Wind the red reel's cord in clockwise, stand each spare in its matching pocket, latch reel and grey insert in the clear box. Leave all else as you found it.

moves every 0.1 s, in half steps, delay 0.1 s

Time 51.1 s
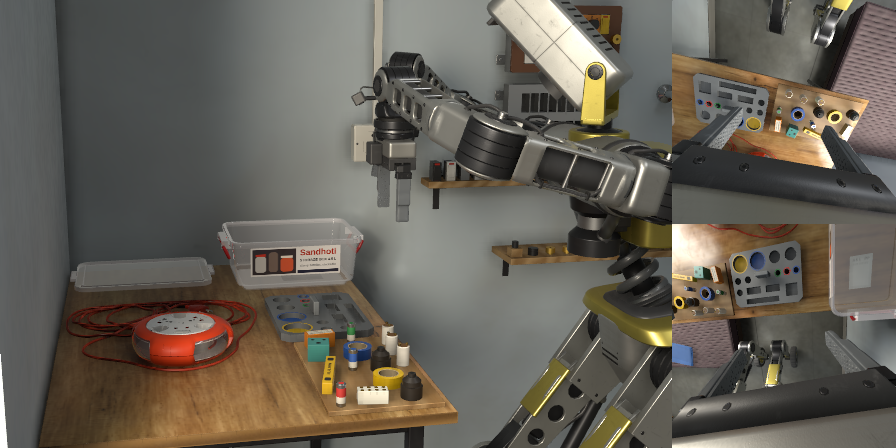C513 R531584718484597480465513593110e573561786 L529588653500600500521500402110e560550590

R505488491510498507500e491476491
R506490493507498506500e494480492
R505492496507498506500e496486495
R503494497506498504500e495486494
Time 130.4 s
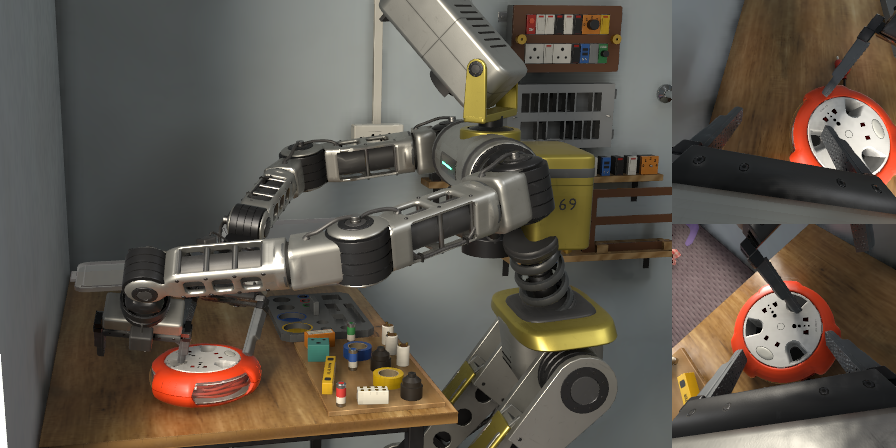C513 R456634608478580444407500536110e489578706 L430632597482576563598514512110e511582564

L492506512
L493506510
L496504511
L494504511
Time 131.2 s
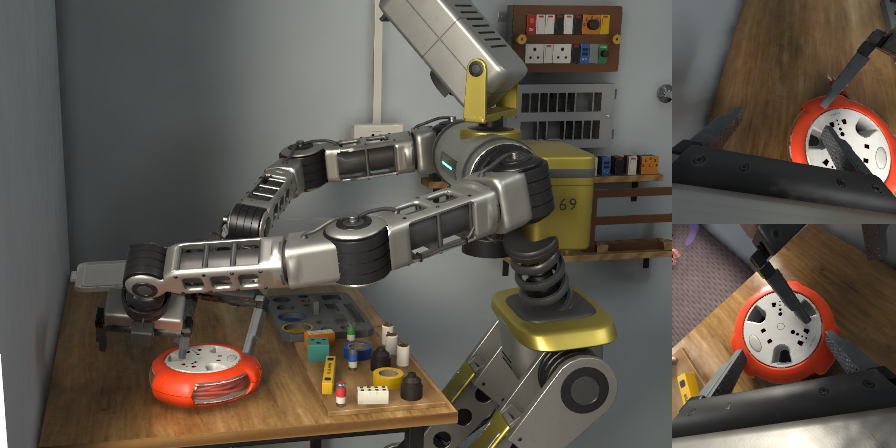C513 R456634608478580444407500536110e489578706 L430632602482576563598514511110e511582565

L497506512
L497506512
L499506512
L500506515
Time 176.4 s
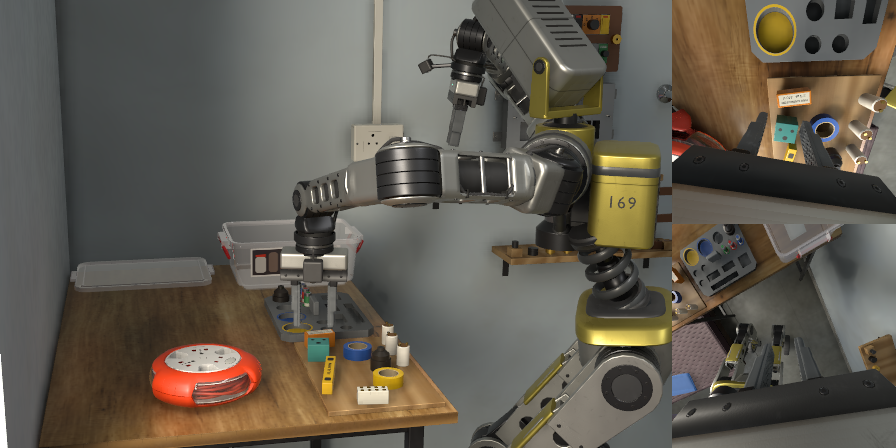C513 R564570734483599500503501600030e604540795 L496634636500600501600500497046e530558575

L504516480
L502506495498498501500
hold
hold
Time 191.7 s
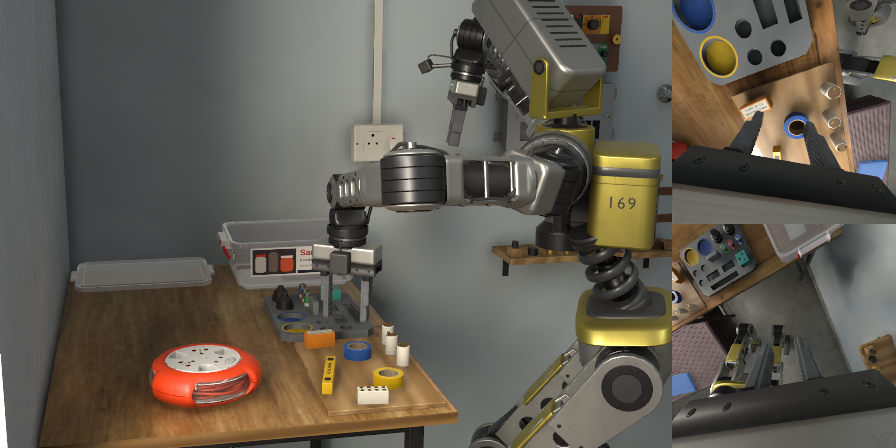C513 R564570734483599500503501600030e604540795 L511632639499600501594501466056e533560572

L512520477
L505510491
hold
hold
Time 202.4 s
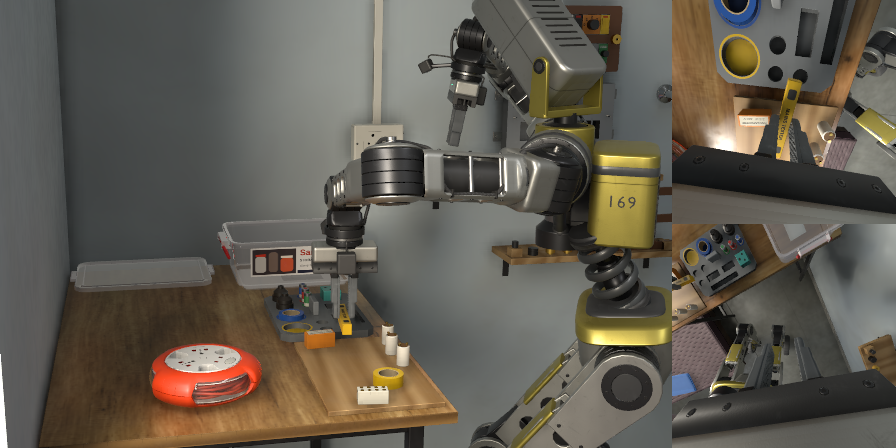C513 R564570734483599500503500600030e604540795 L509634654500600499599500510015e524559583

L518508626501488502500
L516510612503490501500
L512510594502492499500
L508516567502494499500
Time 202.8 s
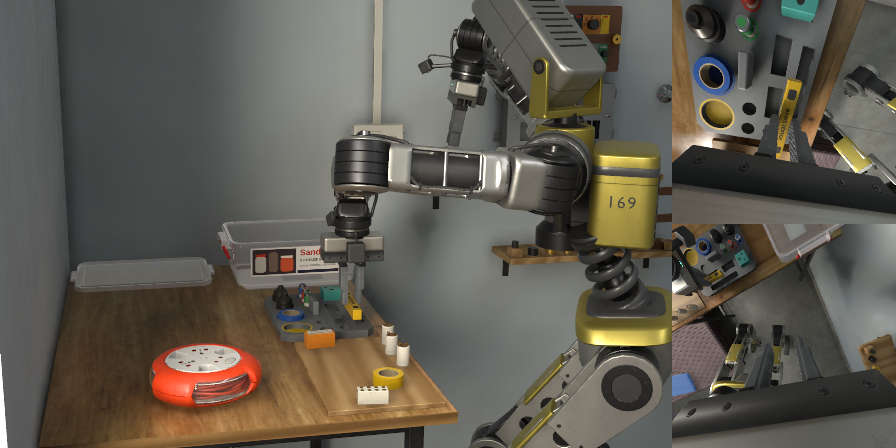C513 R564570734483599500503500600030e604540795 L513637679500600499598500518015e515560608

L506522543
L503516521501498502500
hold
hold
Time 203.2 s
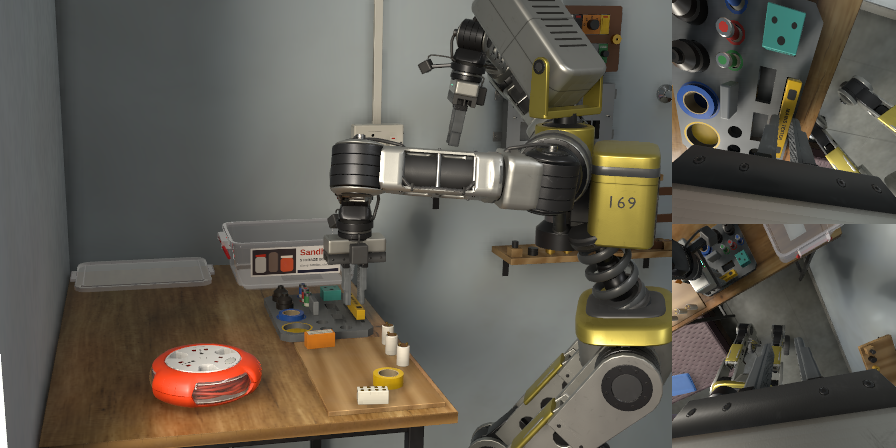C513 R564570734483599500503500600030e604540795 L514640687500600500598500520015e513563618

hold
hold
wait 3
L499502498
L499506498
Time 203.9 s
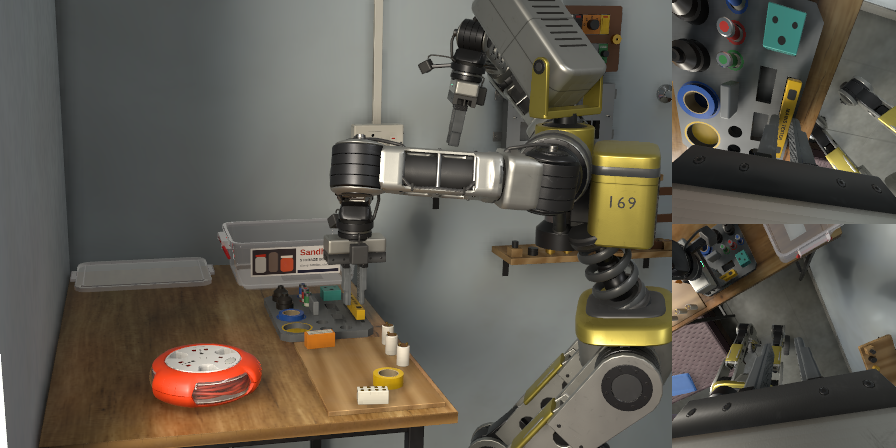C513 R564570734483599500503501600030e604540795 L514640687500600500598500521015e513563618

hold
L500508500
L500510500
L500512500
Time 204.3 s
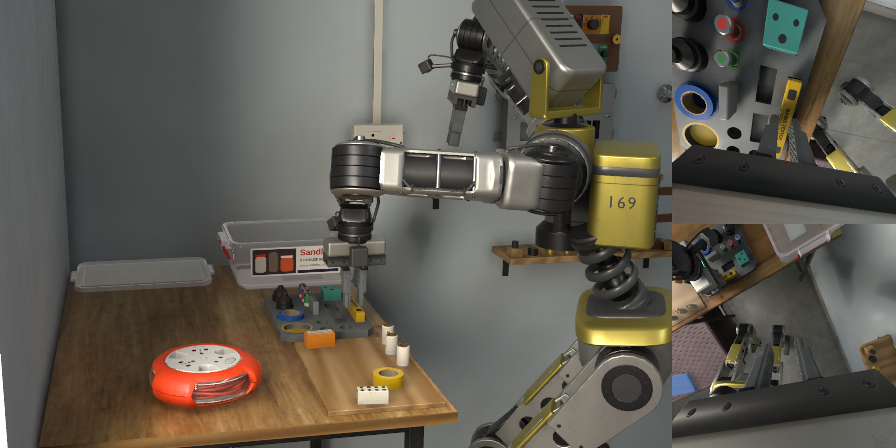C513 R564570734483599500503501600030e604540795 L514641687500600500598500521015e513563618

L498510501
L500510500
L500506500
hold
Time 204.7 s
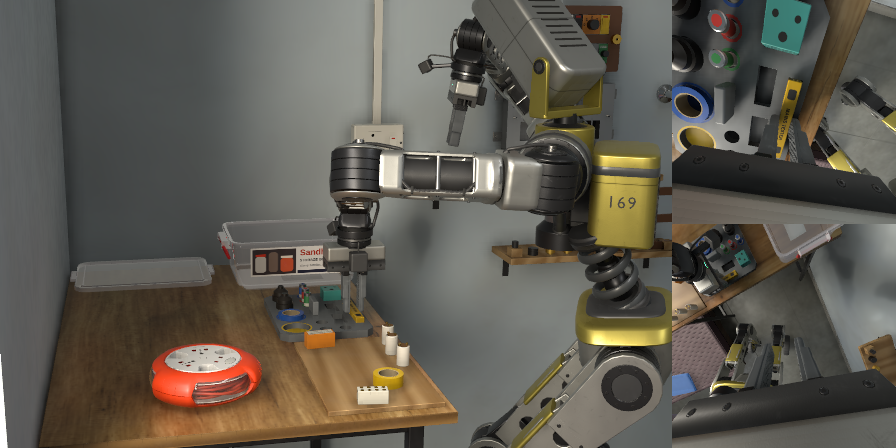C513 R564570734483599500503501600030e604540795 L514643686500600500598500521016e513565619

hold
L500502500500500500507
hold
hold
hold
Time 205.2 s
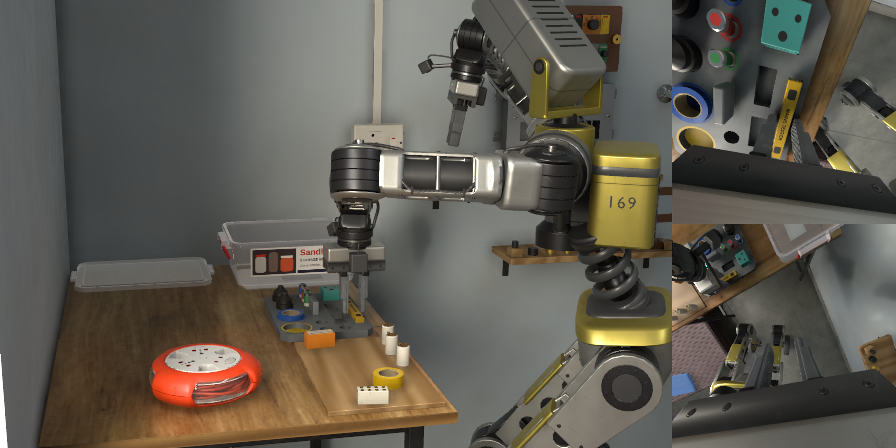C513 R564570734483599500503501600030e604540795 L514644686500600500598500521022e513565619

L500492500
L500468500
L504444489e503466483
L515440451e509456448
L526454413500498500503
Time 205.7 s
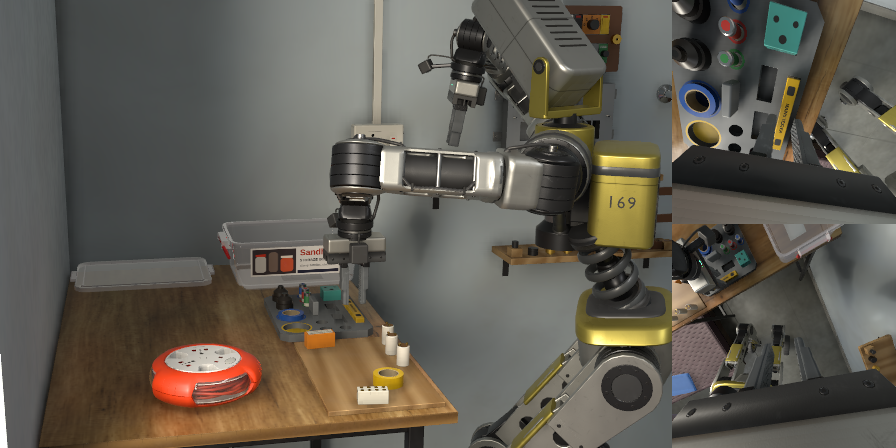C513 R564570734483599500503501600030e604540795 L514638686500600500598500521022e514561617

L533476388
L537492378499496498500
L537500373499496498500
L537502373499496498503
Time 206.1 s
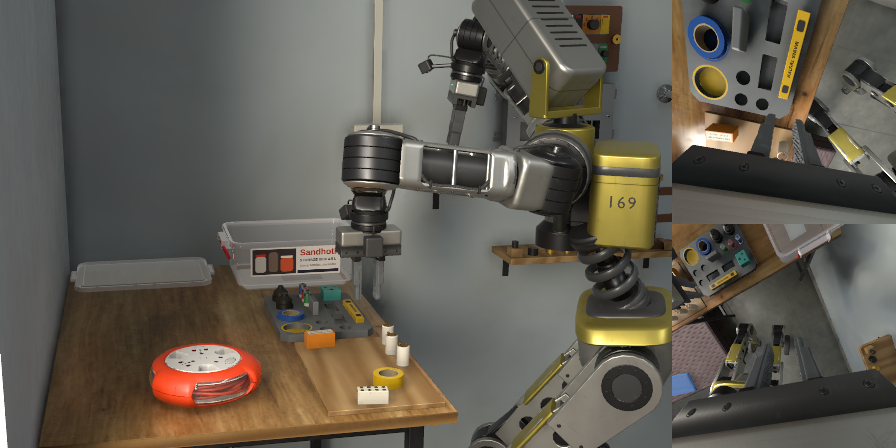C513 R564570734483599500503501600030e604540795 L521631664500600500597500522025e519557595

L538504375500496500500
L538504380500496500500
L534504392
L527508411497498499500
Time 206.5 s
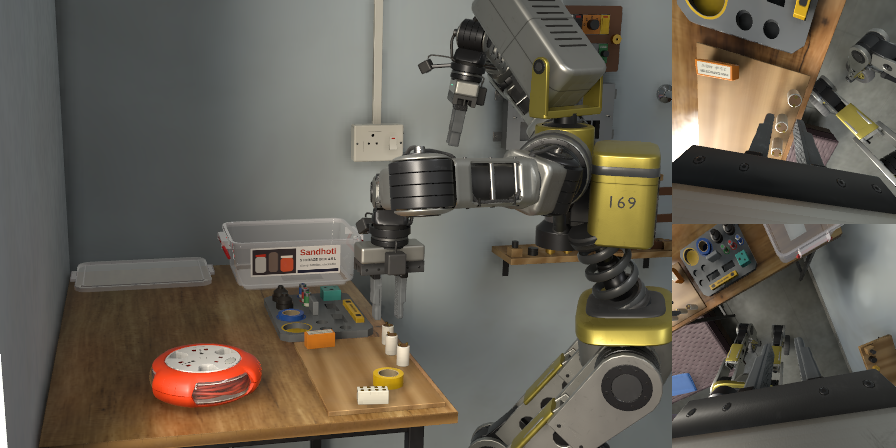C513 R564570734483599500503501600030e604540795 L528631638500600501597500525028e536561568

L519514434497498499500
L511520457
L506514480
hold
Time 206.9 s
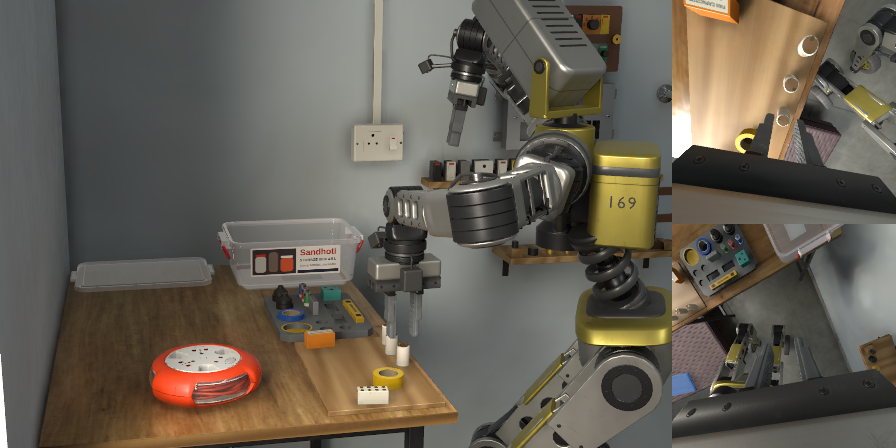C513 R564570734483599500503501600030e604540795 L533634624500600500596500526028e553567555

hold
hold
hold
L498514501
L498528501
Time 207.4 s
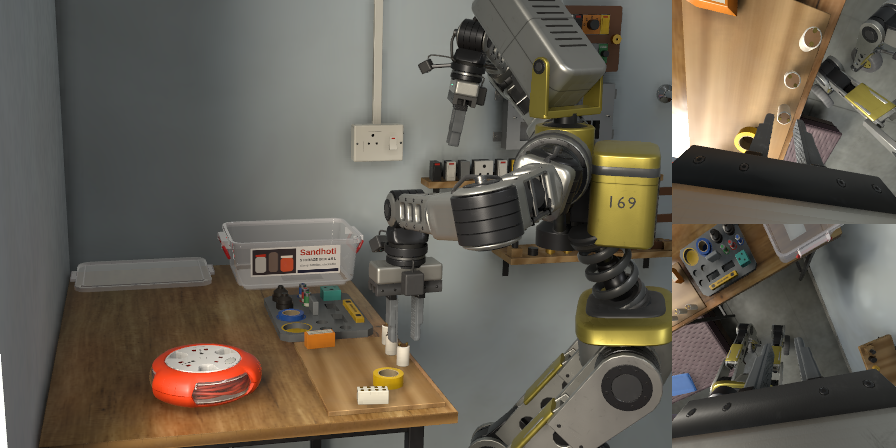C513 R564570734483599500503501600030e604540795 L533635623500600500596500526028e554567555

L501532502
L500528500
L498516501
L500508500
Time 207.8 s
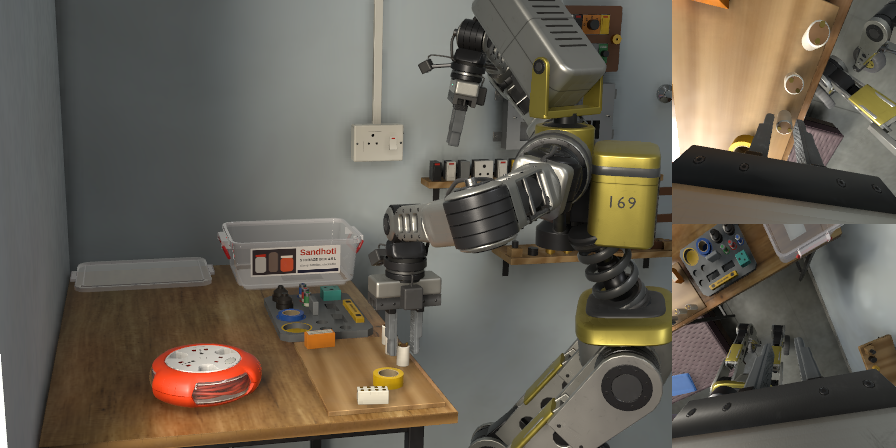C513 R564570734483599500503501600030e604540795 L533641623500600500596500526028e552568556

hold
hold
L500500500500500500490
hold
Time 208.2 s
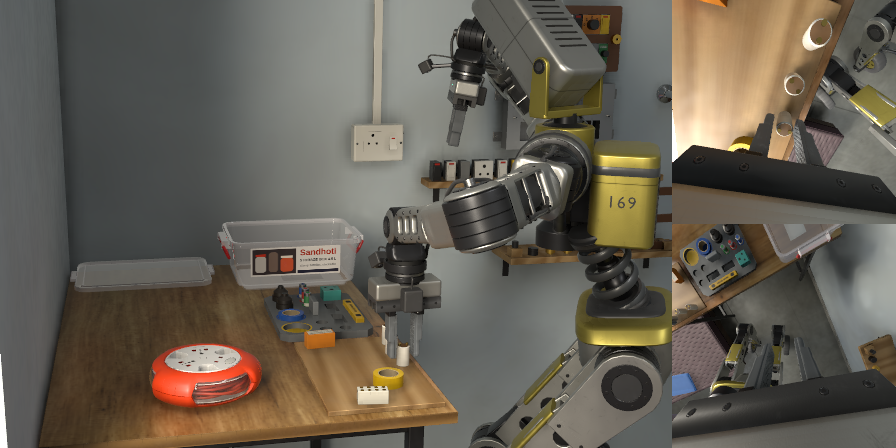C513 R564570734483599500503501600030e604540795 L533642623500600500596500526028e552568556

hold
hold
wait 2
L500472500
L498444505
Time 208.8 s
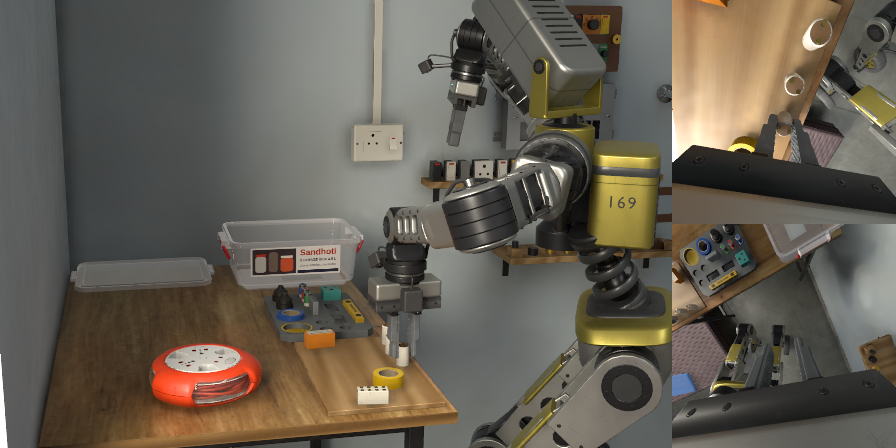C513 R564570734483599500503501600030e604540795 L533641623500600500596500526020e552568556

L481430526e475470518
L462438552500502500500
L443468578
L436500595500504500500
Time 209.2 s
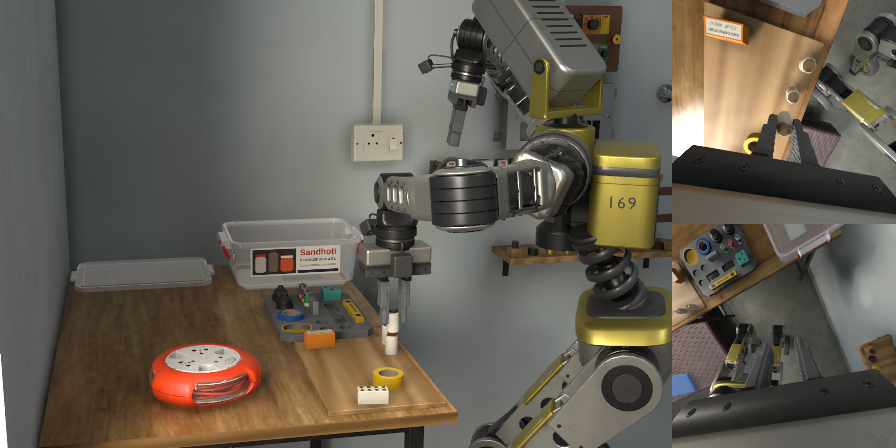C513 R564570734483599500503501600030e604540795 L528628631500600500597500526020e546562560

L430516602500504500500
L428522603500504500500
L430524602
L431524599503504501500e445502606
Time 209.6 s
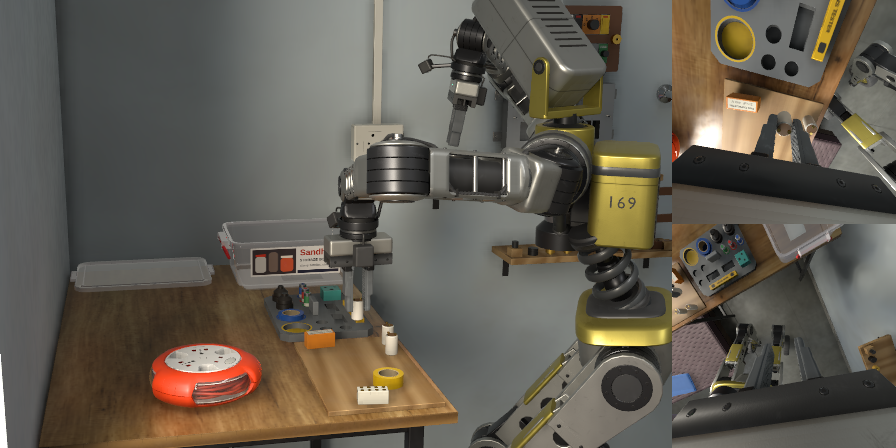C513 R564570734483599500503500600030e604540795 L513631652501600499597500523020e526557581

L440522586
L450520569501502502500
L463524550
L475526531501502502500
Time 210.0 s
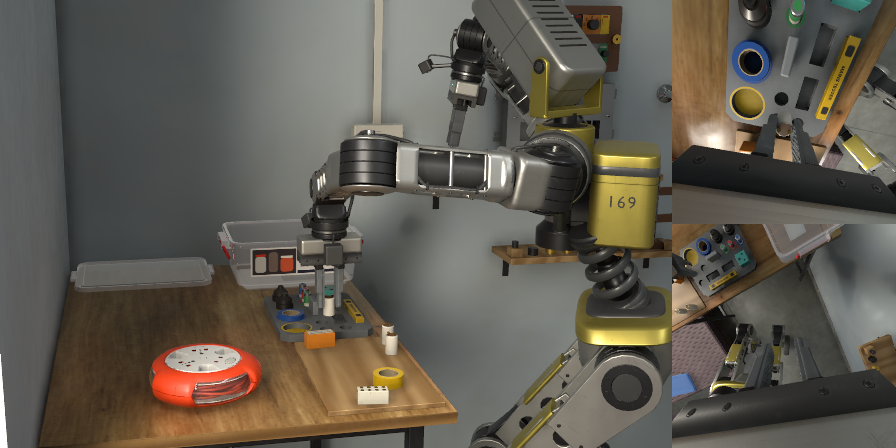C513 R564570734483599500503500600030e604540795 L501636669500600499598500521020e517559601

L489520514
hold
L500500500
hold
hold
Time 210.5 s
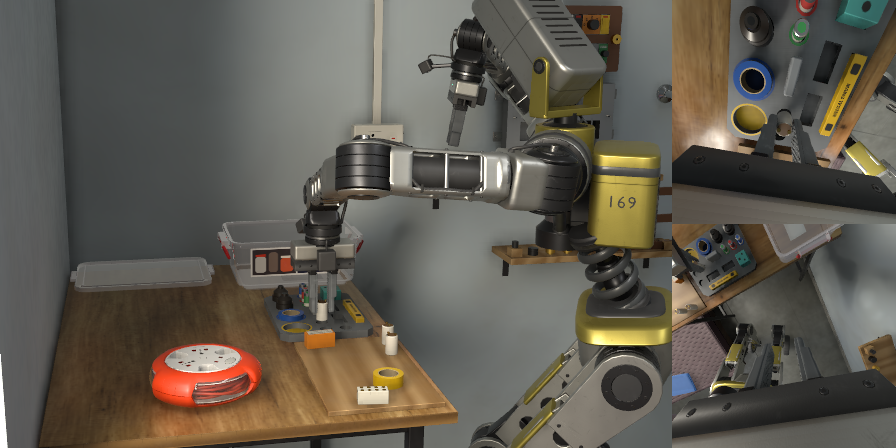C513 R564570734483599500503501600030e604540795 L499639672500600500598500521020e515561606

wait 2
L500502500
L498506501
L498508501
L500506500
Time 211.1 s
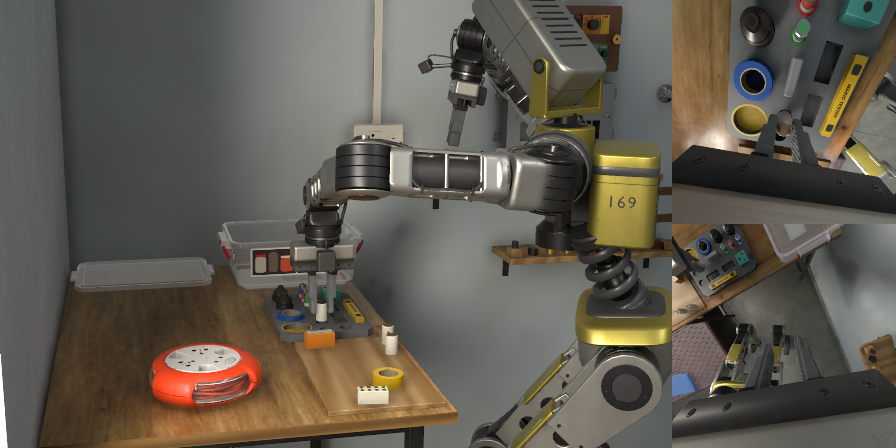C513 R564570734483599500503501600030e604540795 L499639672500600500598500521020e515561606

L502506499
L500510500
L500512500
L500512500
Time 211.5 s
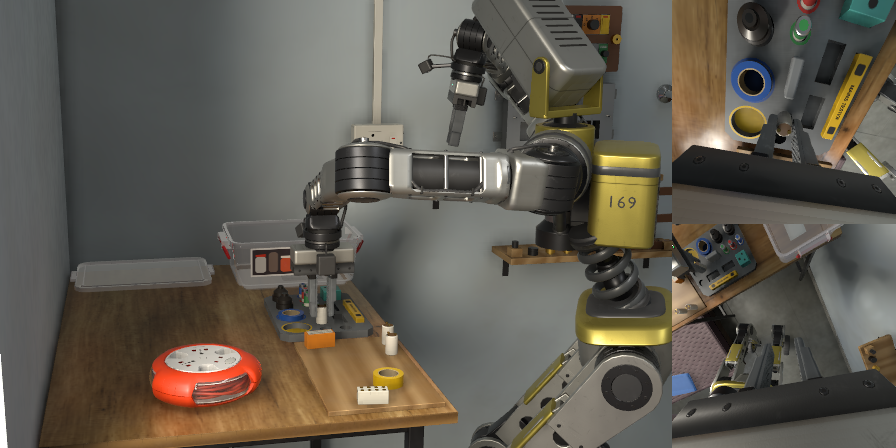C513 R564570734483599500503501600030e604540795 L499641672500600500598500521020e515562606

L500510500
hold
L500502500
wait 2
L500502500500500500507
hold
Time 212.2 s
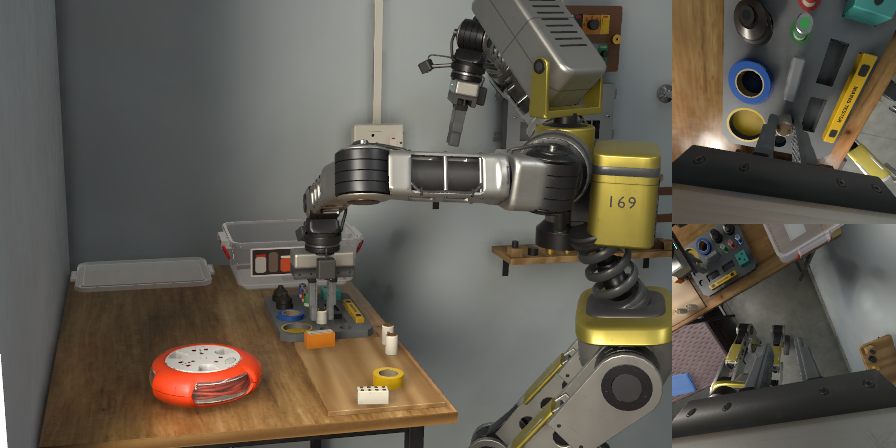C513 R564570734483599500503501600030e604540795 L499643672500600500598500521020e515563607

hold
hold
L500494500
L500470500
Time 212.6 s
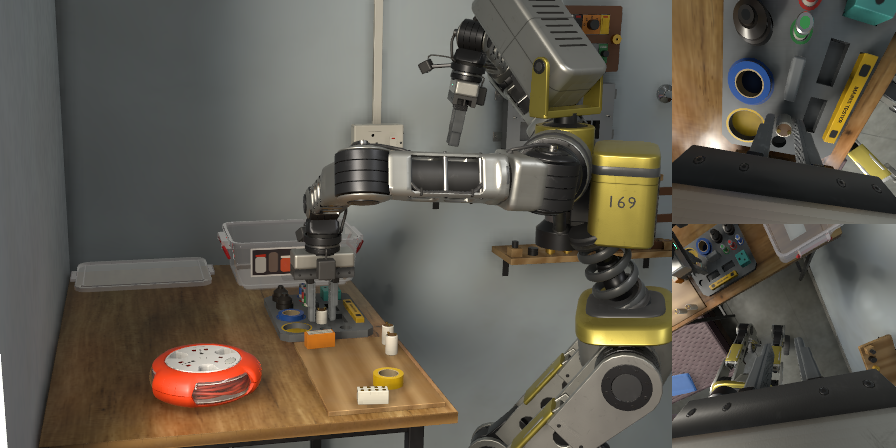C513 R564570734483599500503501600030e604540795 L499643672500600500598500521027e515563607

L504448489500500500504
L518448457500504500500
L532464420499506498506
L539484397500508500500
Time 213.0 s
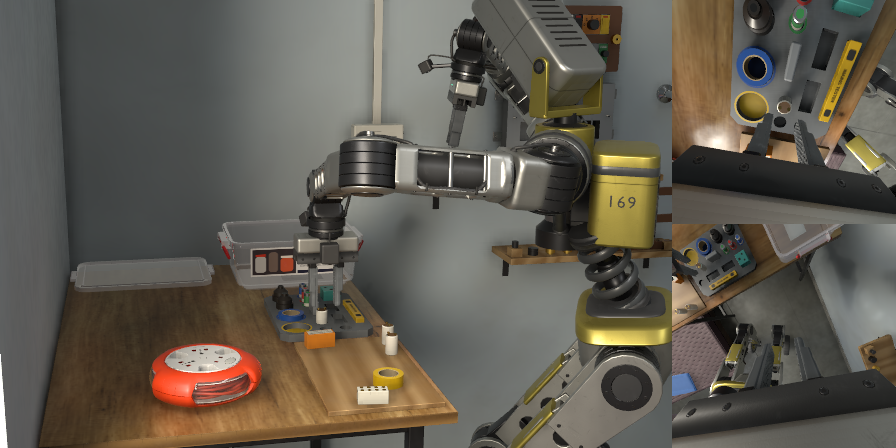C513 R564570734483599500503501600030e604540795 L501634666500600500598500519037e516559601

L542500389500508500505
L545508385499508498500e563508392
L545510385499508498505e575510395
L545510387499508498500
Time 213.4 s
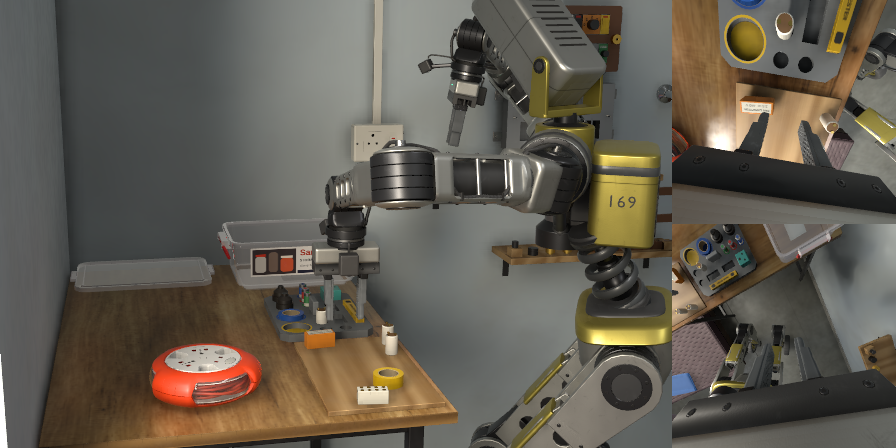C513 R564570734483599500503501600030e604540795 L510633643500600500599500513047e527559578

L544510388499508498505
L543508386500508500500
L543510391500508500505
L538512404497506499500
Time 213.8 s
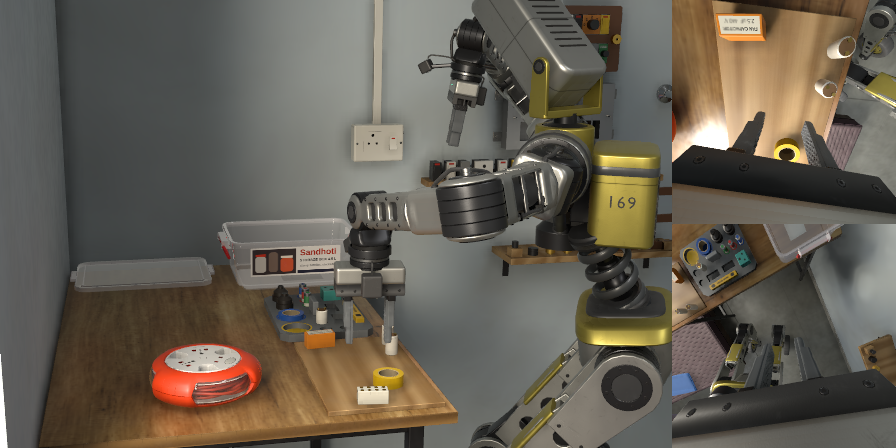C513 R564570734483599500503501600030e604540795 L520635619500600501600500507057e549565558

L529512423497504499500
L519518445499504498500
L515520465
L508514483
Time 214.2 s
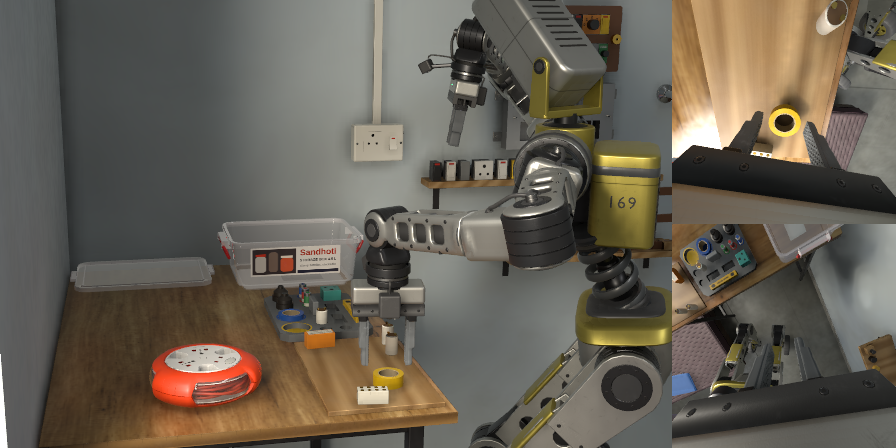C513 R564570734483599500503501600030e604540795 L525639604501600501600499503057e569571549

L502506495498500501500
hold
hold
hold
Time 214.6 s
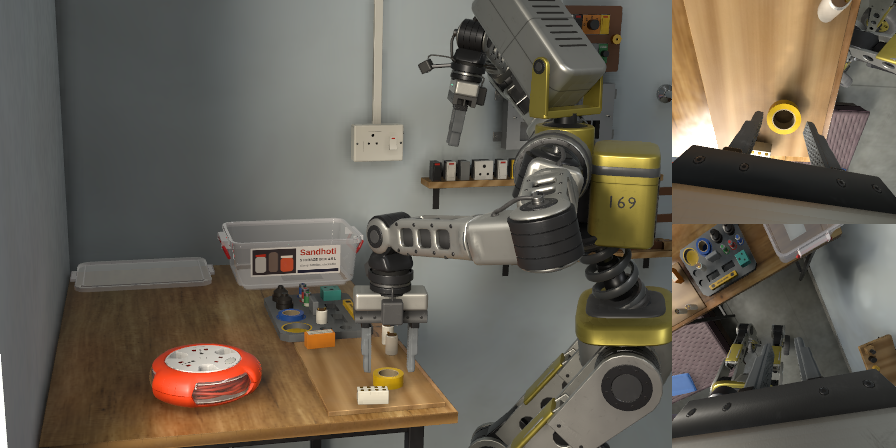C513 R564570734483599500503501600030e604540795 L526640603500600500600500503057e572572549

L499504503
L497510503
L496512502
L498510501
hold
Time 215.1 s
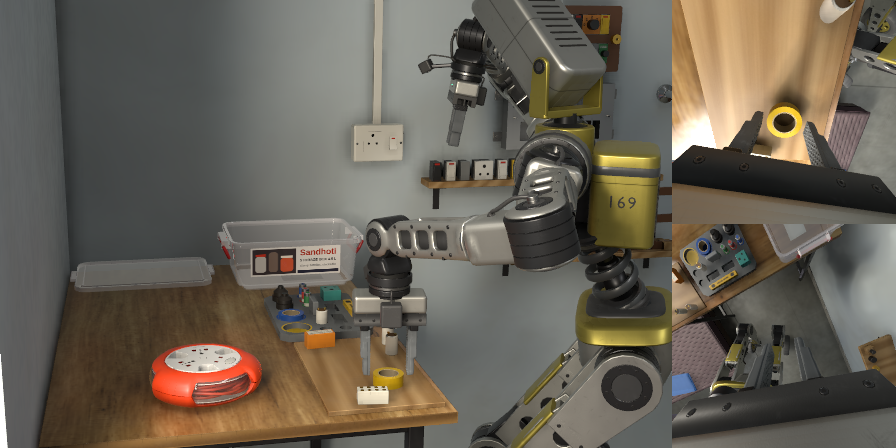C513 R564570734483599500503501600030e604540795 L526642603500600500600500503057e570572549

hold
hold
L500500500500500500488
hold
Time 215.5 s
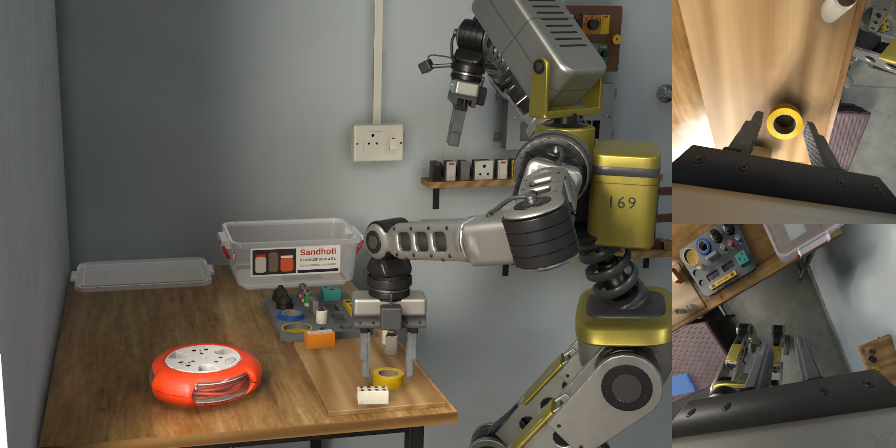C513 R564570734483599500503501600030e604540795 L526642603500600500600500503056e570572549

hold
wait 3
L495480509
L486460522
L467462552
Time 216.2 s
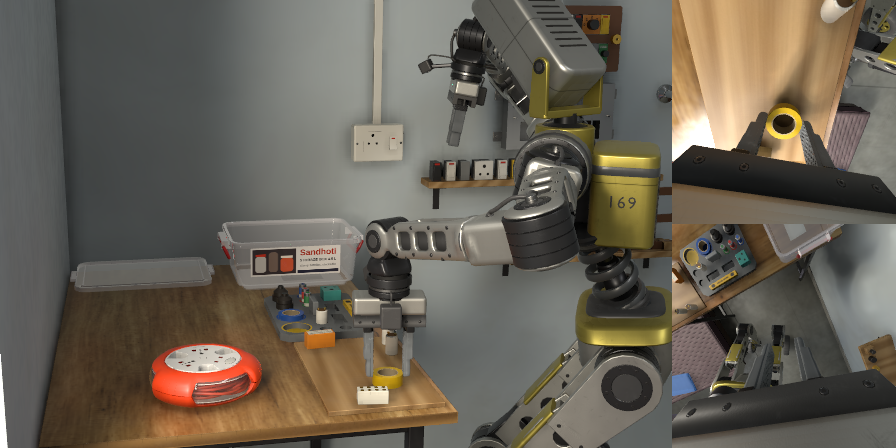C513 R564570734483599500503501600030e604540795 L525641604500600500600500503047e570571549

L450476582500502500500
L440486600e371454565
L437492603
L434492602
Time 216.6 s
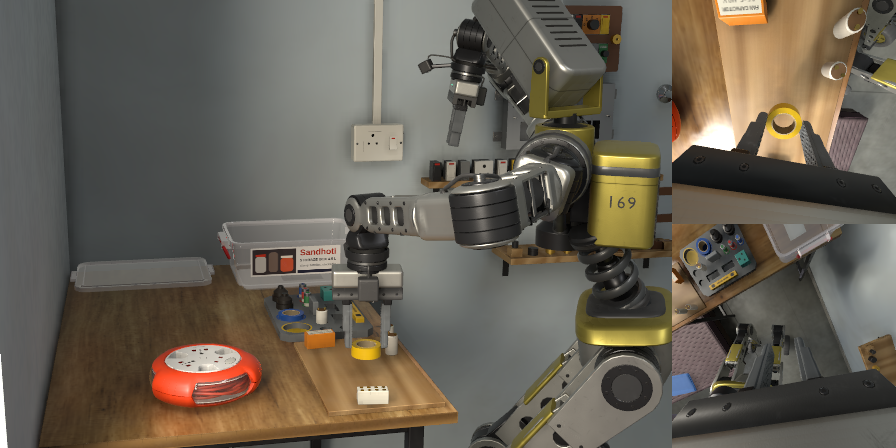C513 R564570734483599500503500600030e604540795 L516635619501600500600499502046e550565557

L436494606502502499500
L436494606
L437494603501502502500
L440496600501502502500e442490599
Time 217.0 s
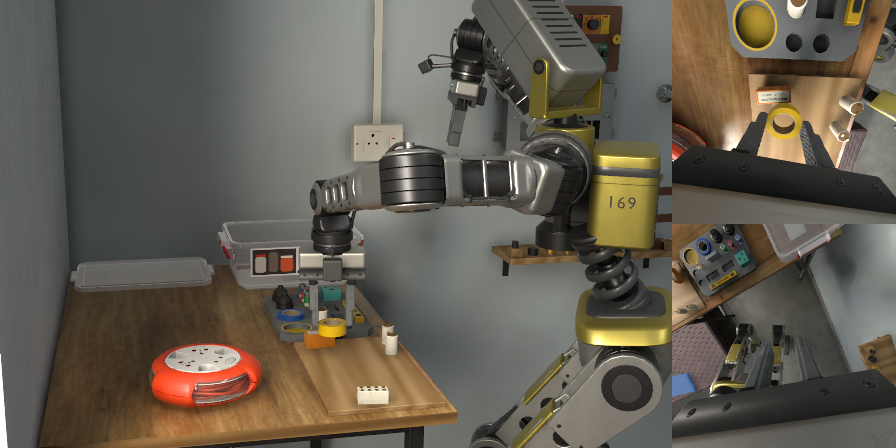C513 R564570734483599500503500600030e604540795 L502633641501600500600499502046e528559577

L443498592e454492596
L453506574e466506579
L466514555501502502500e478510558
L481528531
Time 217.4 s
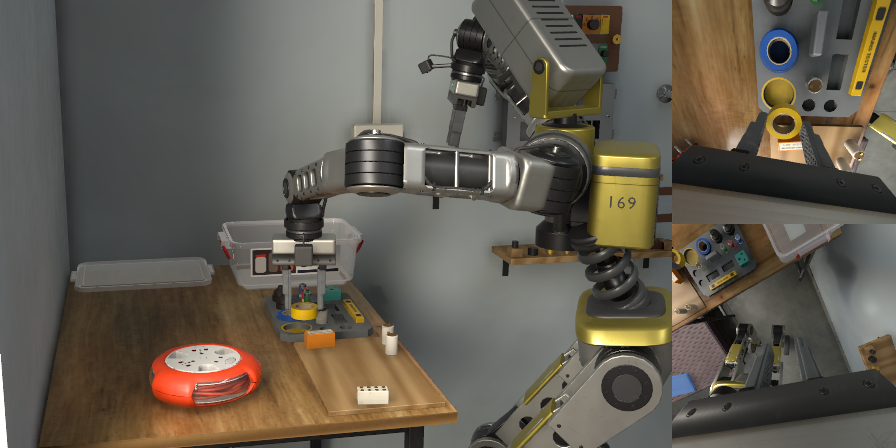C513 R564570734483599500503500600030e604540795 L490633661501600500600499501046e518558597

L491536513
L496528502
hold
hold
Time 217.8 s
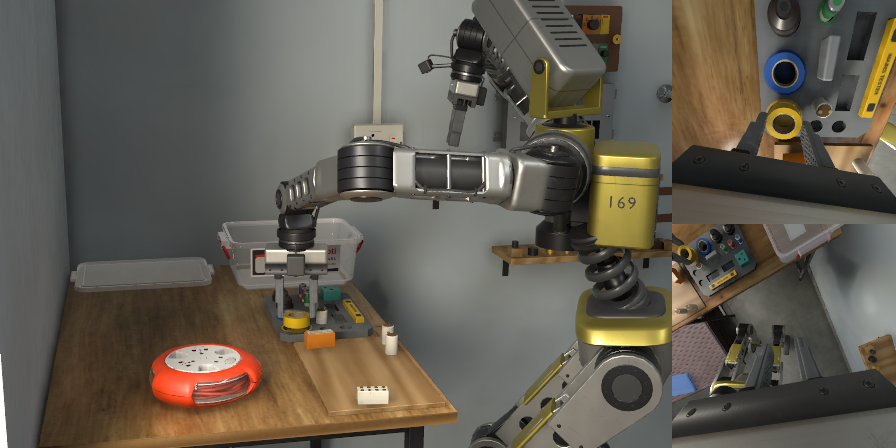C513 R564570734483599500503501600030e604540795 L488639665500600500600500500046e516561603

hold
hold
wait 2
L502500499491500500500
L502502499478500499500
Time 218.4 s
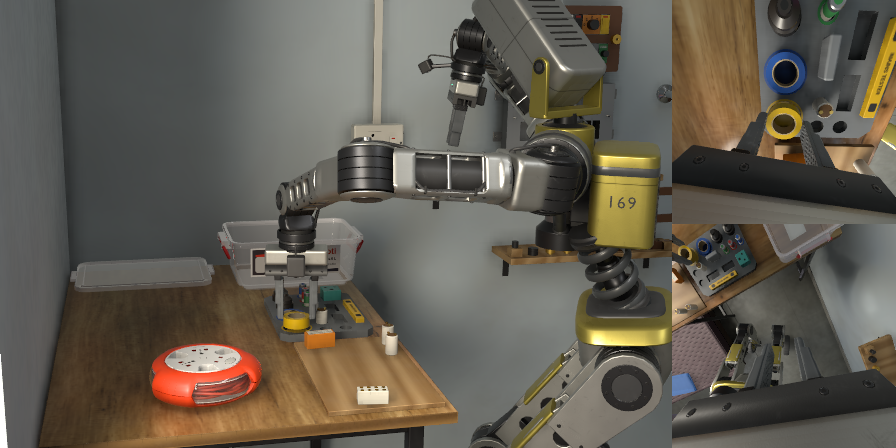C513 R564570734483599500503501600030e604540795 L488639665500600499600500500046e516561603

L500502500475500498500
L500504500485500500500
L500504500
L501504506
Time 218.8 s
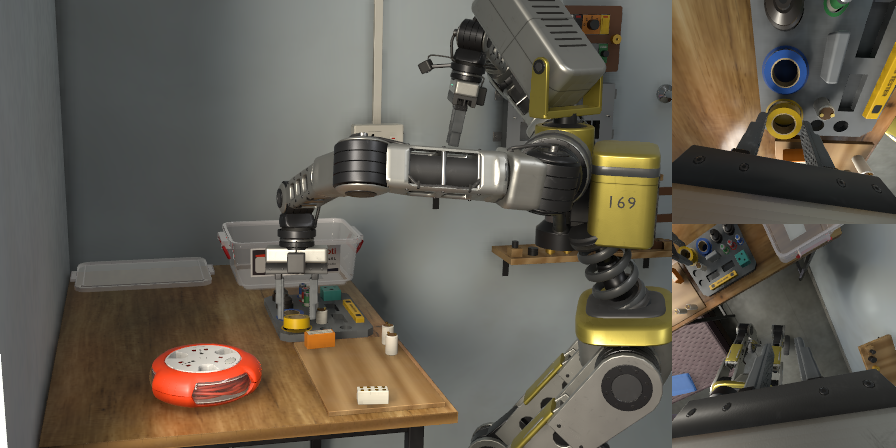C513 R564570734483599500503501600030e604540795 L488640665500599486600500500046e514561610

L499502507504500500500
L500504504513500499500
L499506498518500501500
L501508497520500500500
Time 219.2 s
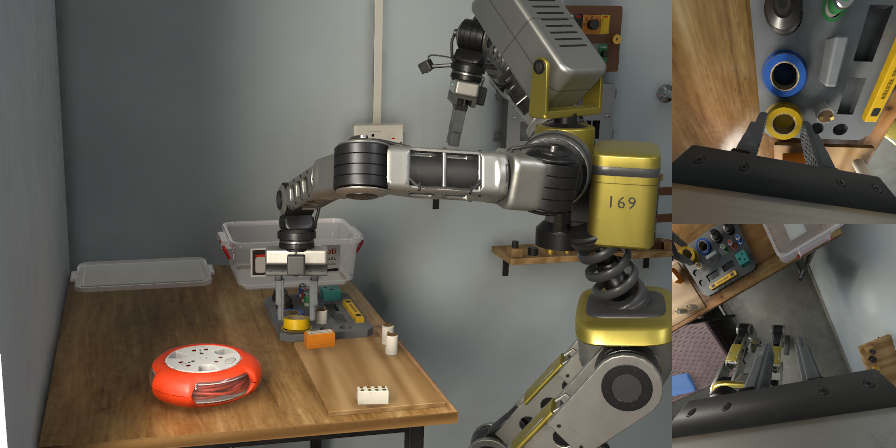C513 R564570734483599500503501600030e604540795 L488641666500599490600500500047e515561609

L501508497515500500500
L501510497
L500510500
L500506500
